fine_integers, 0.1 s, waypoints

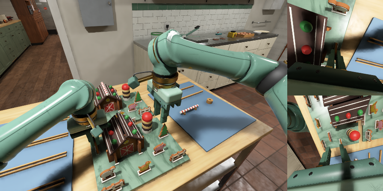R 440 -227 180, 1 0 -100, 100 -1 1, 29. L 522 -11 71, 1 0 -100, 0 100 0, 6. Base. Head -26 34. Camera 177 -39 477, 74 -36 -56, -44 -90 0
44008,-22698,18005,22255,22135,134,2857,52214,-1105,7111,66,31306,-69,617,0,0,0,-4513,5993

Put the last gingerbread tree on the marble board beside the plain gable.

44597,-24019,17800,22255,22136,127,2857,52181,-1069,7204,-139,31333,61,2316,13,-42,14,-4328,6025
